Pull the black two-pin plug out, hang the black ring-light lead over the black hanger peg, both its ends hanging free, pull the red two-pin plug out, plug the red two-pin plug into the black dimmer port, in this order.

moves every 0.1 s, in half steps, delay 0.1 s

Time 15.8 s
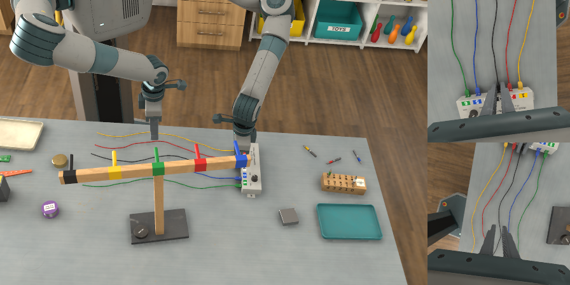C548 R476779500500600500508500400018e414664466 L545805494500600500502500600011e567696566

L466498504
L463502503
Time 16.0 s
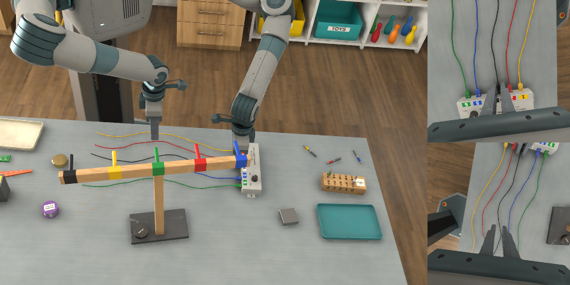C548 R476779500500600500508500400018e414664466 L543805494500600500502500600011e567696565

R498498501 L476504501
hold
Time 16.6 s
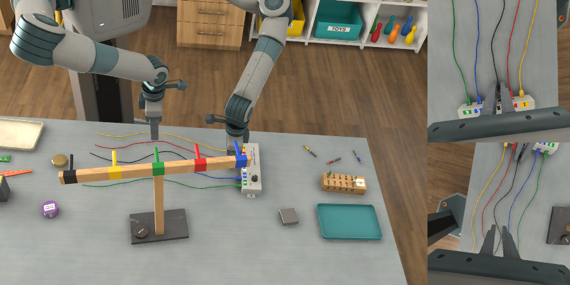C548 R476779500500600500508500400018e414664466 L539806494500600500502500600011e565697564

L499498503500500500510
L499498503500500500507
hold
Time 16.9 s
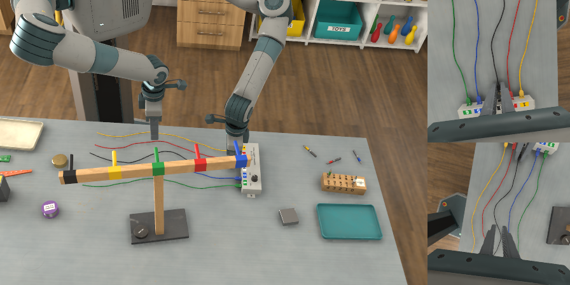C548 R476779500500600500508500400018e414664466 L539806494500600500502500600013e565697564

hold
R499500503
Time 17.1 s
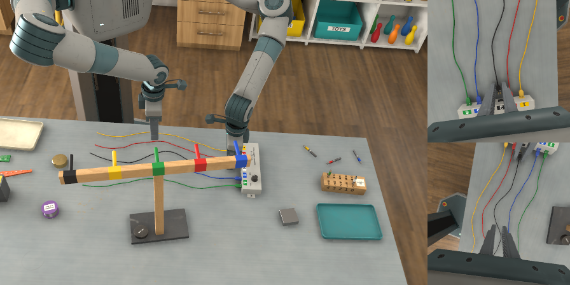C548 R476779500500600500508500400018e414664466 L539806494500600500502500600018e566697564

R501508506 L498490501
R505520509500498500500 L498478501
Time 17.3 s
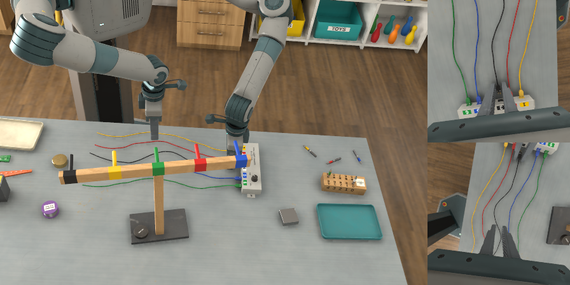C548 R476779500500600500508500400018e414664466 L539806494500600500502500600018e566697564

R513540516500492500500 L501456502e501472502
R519560524500488500500 L505436504
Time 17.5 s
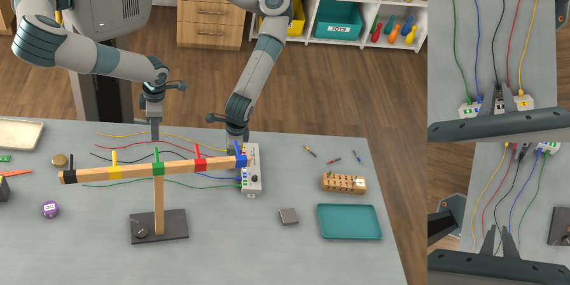C548 R476781500500600500508500400018e415665466 L539805494500600500502500600018e566696564

R525578532500484500500 L518420513
R528586533499484498500e555582501 L533414526
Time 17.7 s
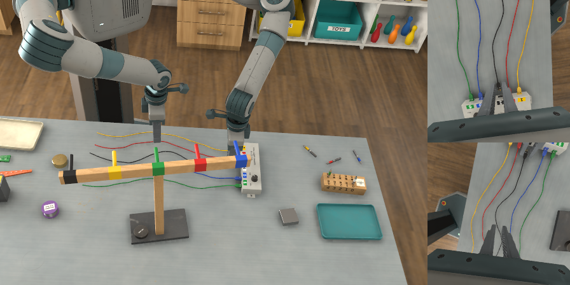C548 R478786502499600500512500401018e419668466 L540800495500600500502500600018e566693565

R524584528499486498500e538594496 L547422534
R518574522499490498500e527588495 L553436538
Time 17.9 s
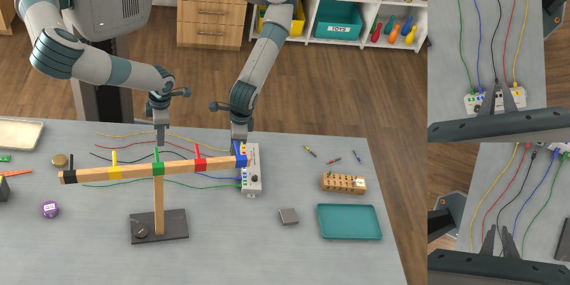C548 R480793505499600500517500401018e424673466 L543793496500600500502500600018e568688568

R509560513e520568499 L543456532
R504546507 L530470523
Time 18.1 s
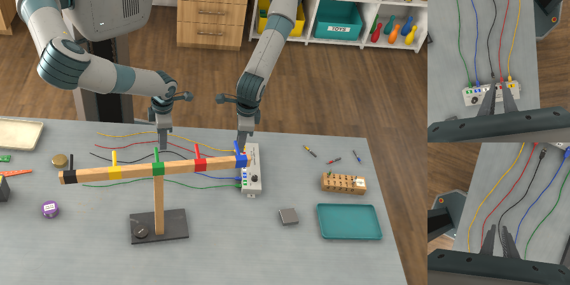C548 R482799506500600500519500402018e426681466 L547788499500600500502500600018e571685572

R499536503 L516484514
R498528501
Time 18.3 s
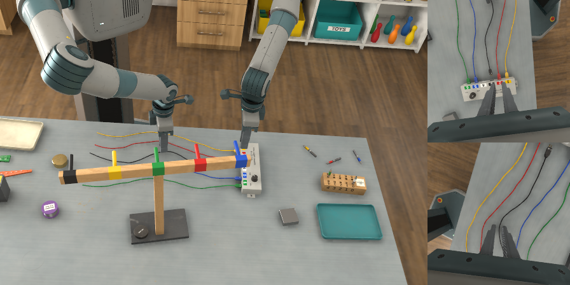C548 R482803507500600500520500402018e427685466 L550786501500600500502500600018e572683575

R498518501
hold
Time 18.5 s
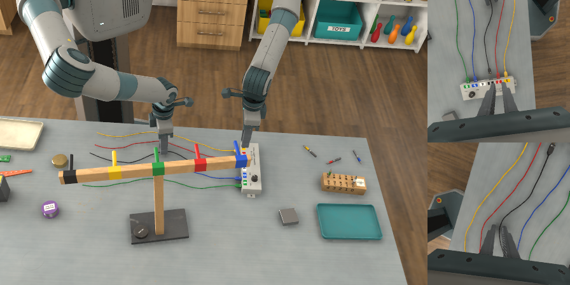C548 R482805507500600500520500402018e428687466 L550785502500600500502500600018e573683576

hold
hold
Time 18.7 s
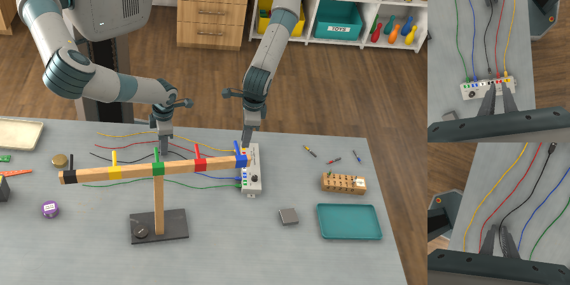C548 R482806507500600500520500402018e428688466 L550785502500600500502500600018e573683576

hold
R498498501500500500482
hold
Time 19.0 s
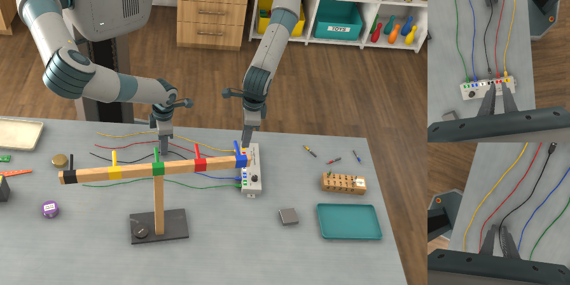C548 R482806507500600500520500402018e428688466 L550785502500600500502500600018e573683576

hold
hold
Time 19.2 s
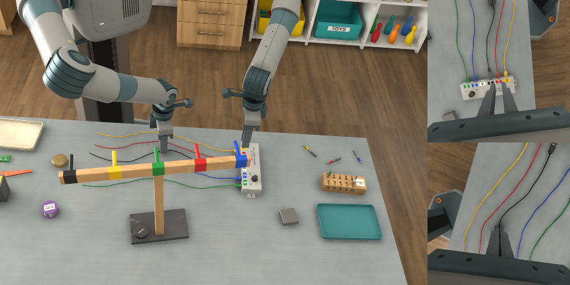C548 R482806507500600500520500402002e428688466 L550785502500600500502500600018e573683576

R498490501
R498472501
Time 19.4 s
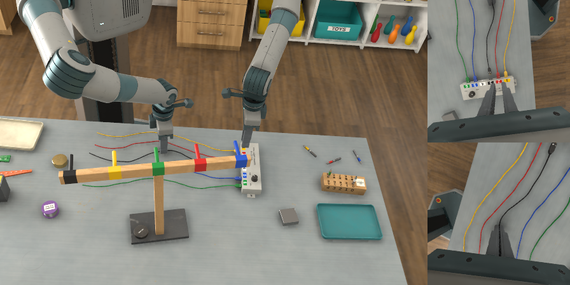C548 R482806507500600500520500402002e428688466 L550785502500600500502500600018e573683576

R498440501
R499404503
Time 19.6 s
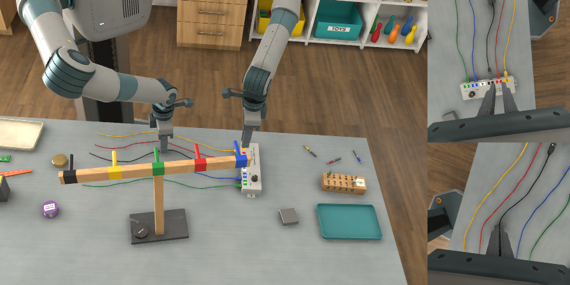C548 R482805507500600500520500402002e428687466 L550785502500600500502500600018e573683576

R498374501e472410503
R496358502e468398508
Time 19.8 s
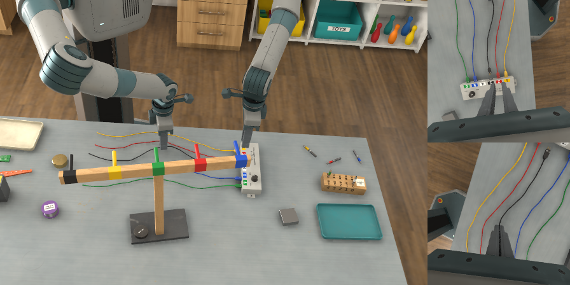C548 R482799507500600500520500402002e426683466 L550785501500600500502500600018e573683576

R496352502e463398510
R497350504e459404512
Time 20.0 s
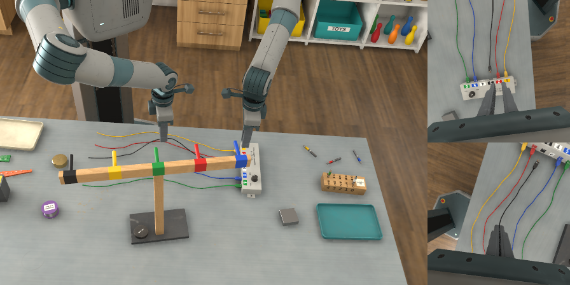C548 R482788507500600500520499402002e424674466 L550785502500600500502500600018e573683576

R498356501e459414512
R498364501e463422515
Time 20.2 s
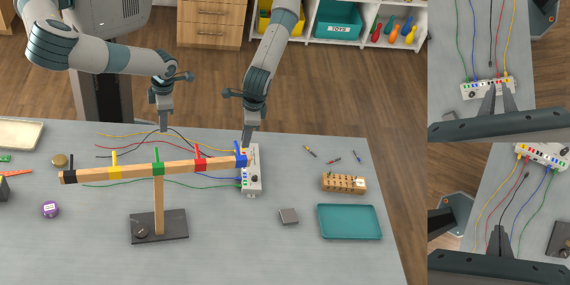C548 R482776507500600499520499402002e420666467 L550785502500600500502500600018e573683576

R498382501e466436513
R499404503e472450512
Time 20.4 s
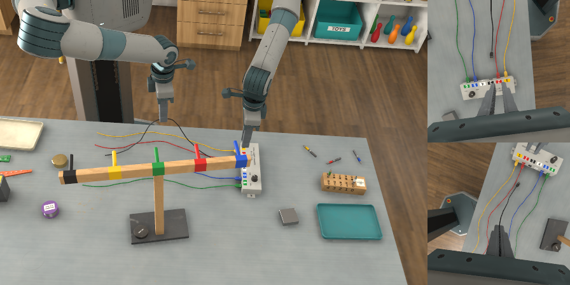C548 R482765507500600500520500402002e417659468 L550785502500600500502500600018e573683576

R497422504e479462511
R498434501e482470509
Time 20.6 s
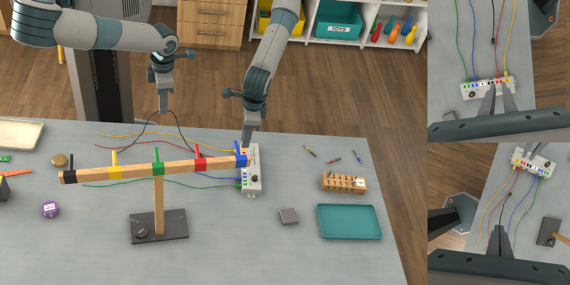C548 R482756507500600500520500402002e414654469 L550785502500600500502500600018e573683576

R498430501e480468510
R498418501e479464511
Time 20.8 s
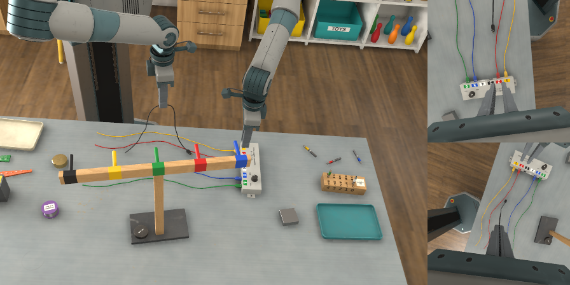C548 R482751507500600500520500402002e413651470 L550785502500600500502500600018e573683576

R497408499e473460514
R494402497e469460514
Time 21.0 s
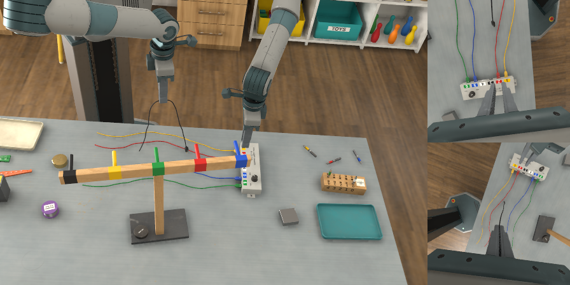C548 R482745507500600500520500402002e411648471 L550785501500600500502500600018e573683576

R486416489e463470508 L497498504
R477436478e460482501
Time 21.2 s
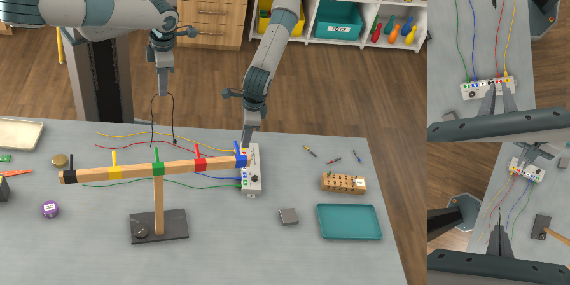C548 R482737506500600500520500402002e408644473 L550785502500600500502500600018e573683576

R466460466e452496491
R460474453e445504485
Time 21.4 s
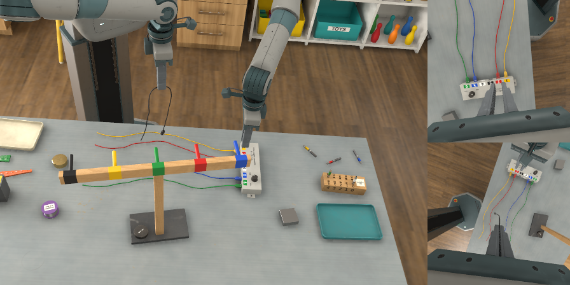C548 R481731505500600500520500402002e405642473 L550785502500600500502500600018e573683576

R447478442e433510483
R438480433e421514482
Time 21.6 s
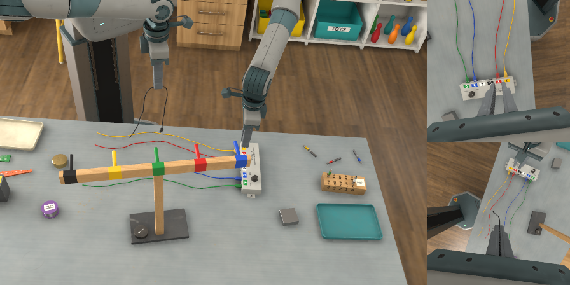C548 R478729502500600500520500402002e401641472 L550785502500600500502500600018e573683576

R427480420e409518481
R419482409e400524482
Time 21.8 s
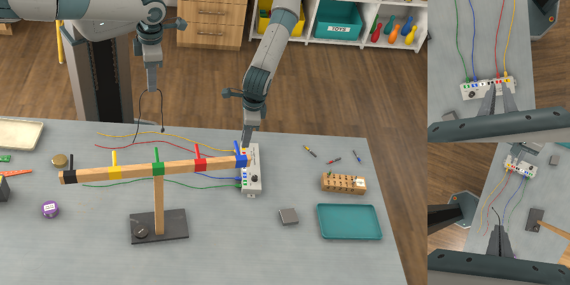C548 R474727496500600500520500402002e394642471 L550785502500600500502500600018e573683576

R412482399500502500500e395528484
R407482393e393532488
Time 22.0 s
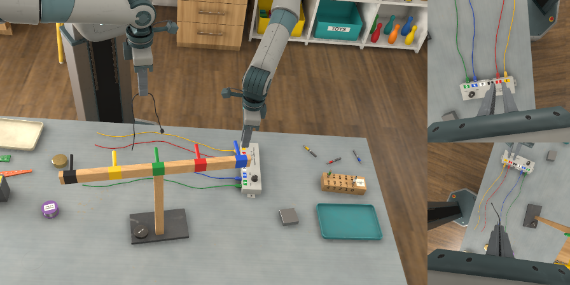C548 R468726489500600500520500402002e386644469 L550785502500600500502500600018e573683576

R405480389e394534491
R405480389e402534497
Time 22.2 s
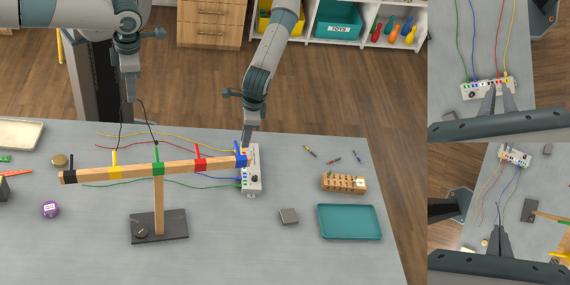C548 R461724481500600501519500402002e377646468 L550785502500600500502500600018e573683576

R406484391e410534499
R408486397498502501500e422532502
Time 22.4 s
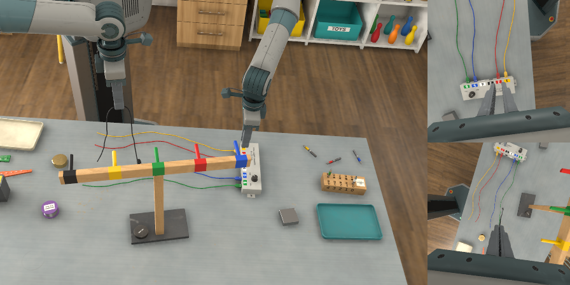C548 R453723472501600501519501402002e368649468 L550785502500600500502500600018e573683576

R416490404e431532502
R423494412e445530502
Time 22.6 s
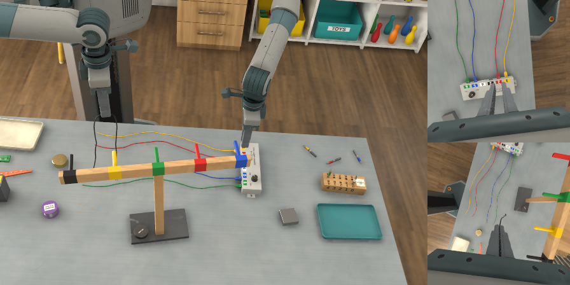C548 R446722463501600501519501402002e360651468 L550785502500600500502500600018e573683576

R433496422e456526502
R442498435
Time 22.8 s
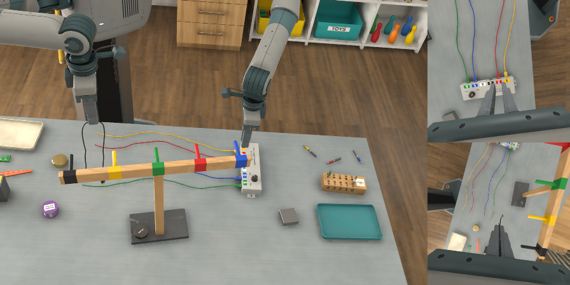C548 R439721455501600501518501402002e355654468 L550785502500600500502500600018e573683576

R454498450
R464498460
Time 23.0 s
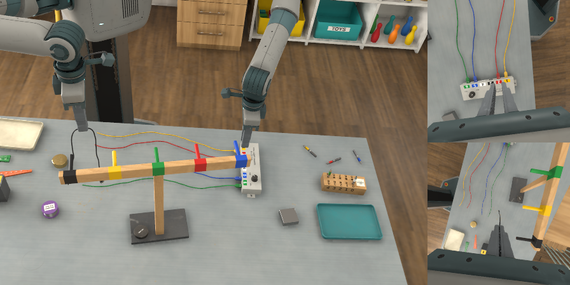C548 R434721449501600501518501402002e351656469 L550785502500600500502500600018e573683576

R474498471
R484498481
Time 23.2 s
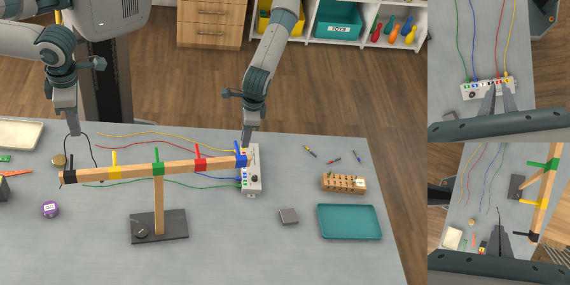C548 R431721445501600500518500402002e349657469 L550785502500600500502500600018e573683576

R491498491 L501498502
hold
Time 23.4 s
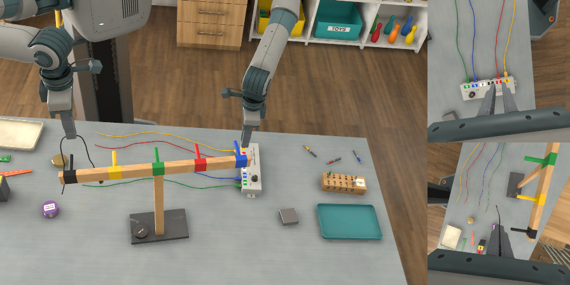C548 R429721443500600500518500402002e348658469 L550785502500600500502500600018e573683576

hold
hold
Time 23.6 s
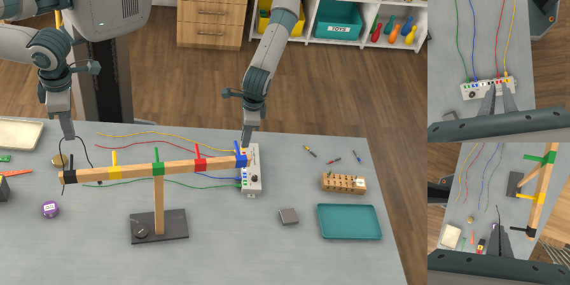C548 R429721443500600500518500402002e347658469 L550785502500600500502500600018e573683576

hold
hold
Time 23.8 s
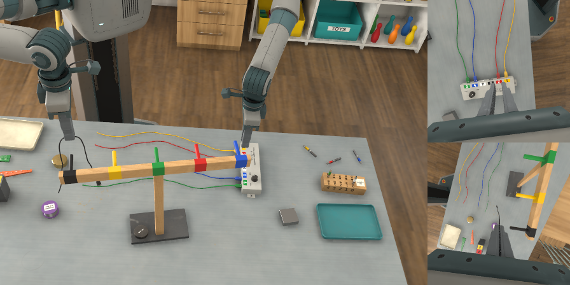C548 R429721443500600500518500402002e347658469 L550785501500600500502500600018e573683576

R502498504
R503498505
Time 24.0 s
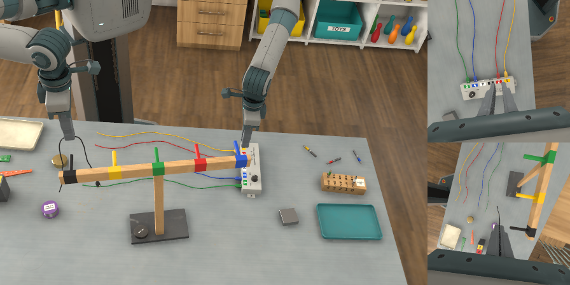C548 R429721443500600500518500402002e347658469 L550785502500600500502500600018e573683576

hold
hold
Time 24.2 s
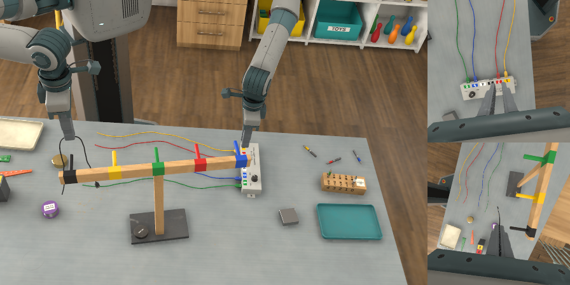C548 R429721443500600500518500402002e347658469 L550785501500600500502500600018e573683576

hold
hold
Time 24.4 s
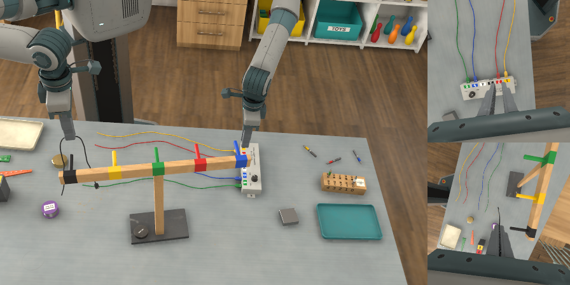C548 R429721443500600500518500402002e347658469 L550785501500600500502500600018e573683576

hold
R503502492500502500500
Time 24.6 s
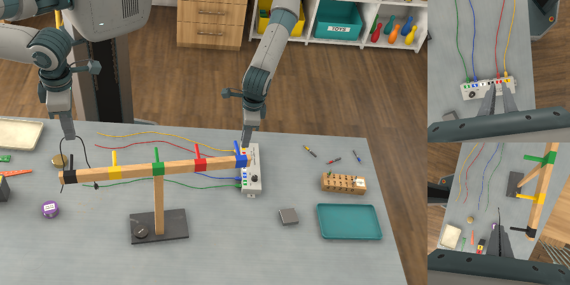C548 R429721443500600500518500402002e347658469 L550785502500600500502500600018e573683576

R503506480
R505510466
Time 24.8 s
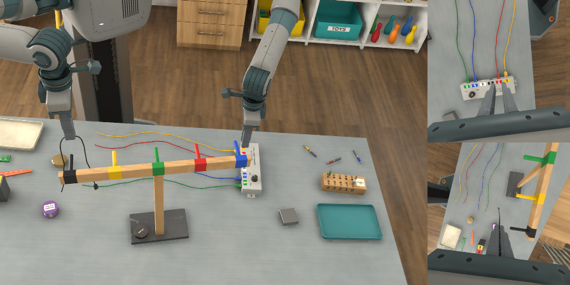C548 R429721443500600500518500402002e348658469 L550785502500600500502500600018e573683576

R508512458498502501500
R508510451498502501500
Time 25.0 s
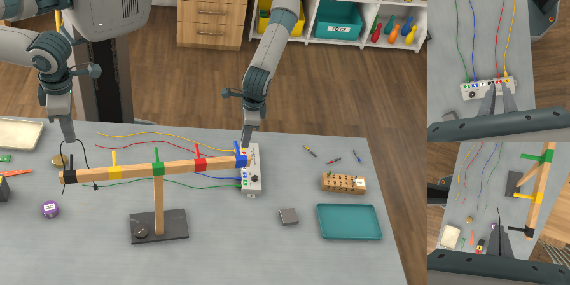C548 R429722440500600501517500402002e349659468 L550785502500600500502500600018e573683576

R508508451e534502487
R507508449e534504487
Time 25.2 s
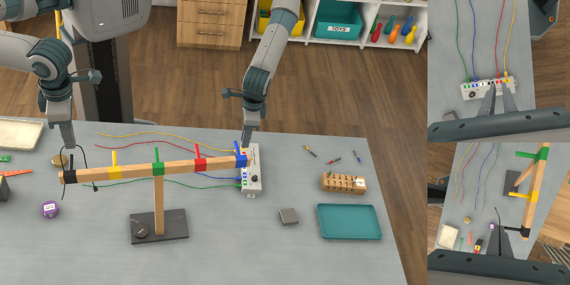C548 R430723436500600500517500401002e351659467 L550785501500600500502500600018e573683576

R508506451e535500489
R508508460
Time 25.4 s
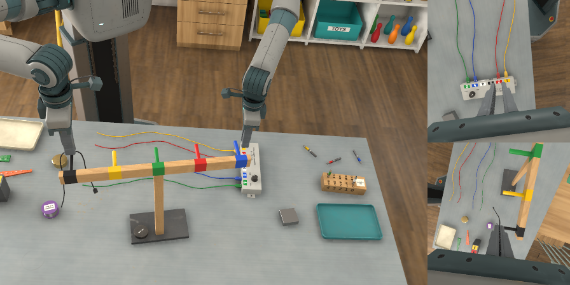C548 R431724432500600500517501401002e353659467 L550785501500600500502500600018e573683576

R505510470
R503508485
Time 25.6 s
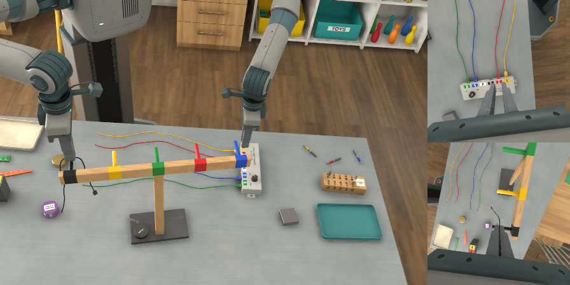C548 R431725428500600500516500401002e355659466 L550785501500600500502500600018e573683576

hold
hold
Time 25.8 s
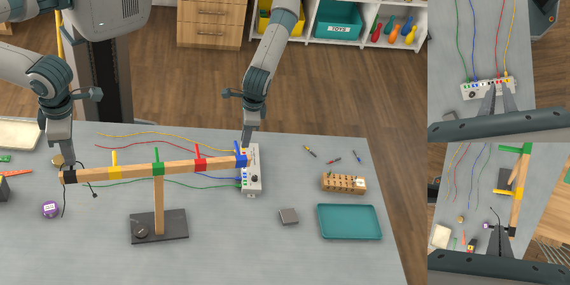C548 R432726426500600500517500401002e356660466 L550785501500600500502500600018e573683576

hold
hold
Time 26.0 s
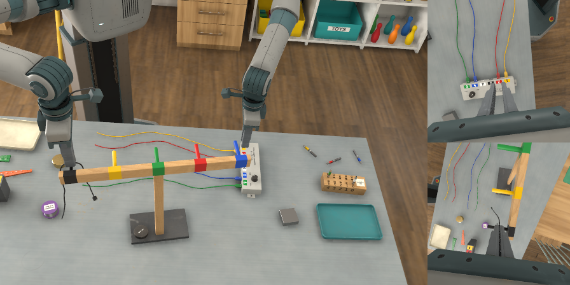C548 R432726425500600500517500401002e356660465 L550785501500600500502500600018e573683576

R500498504500500500511
hold
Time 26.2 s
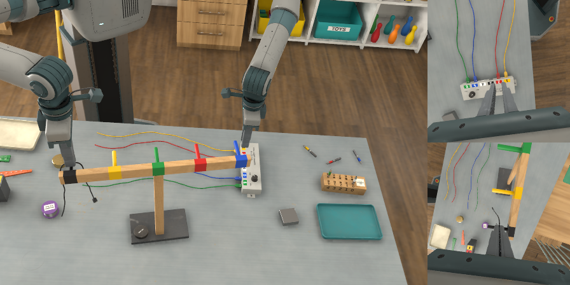C548 R432726425500600500517500401002e356660465 L550785502500600500502500600018e573683576

hold
R499488503 L495508503
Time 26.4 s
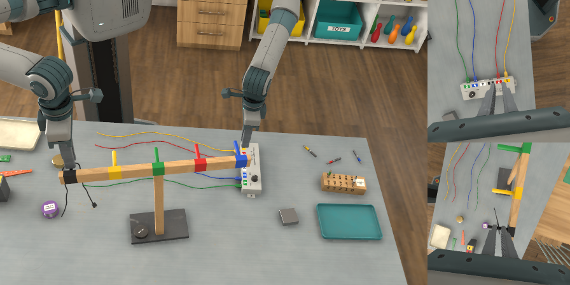C548 R432726426500600500517500401013e356660465 L550785501500600500502500600018e573683576

R500478504 L490520503
R500454509 L479544504
